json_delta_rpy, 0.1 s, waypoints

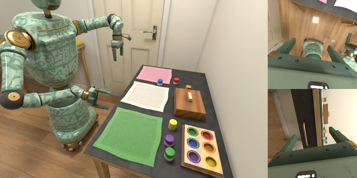R 565 -170 774, 96 17 -20, 19 11 98, 110. L 517 132 951, 0 0 -100, 0 -100 0, 110. Base. Camera 907 -728 1298, -24 79 -56, 95 30 1

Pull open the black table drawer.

{"right": {"position": {"x": -20.6, "y": -29.5, "z": -36.1}, "rotation": {"roll": 3.3, "pitch": 4.2, "yaw": -10.3}}, "left": {"position": {"x": 0.3, "y": 0.0, "z": 0.1}}, "base": {"forward": -0.8, "left": 0.3, "turn_left": 0.0}}
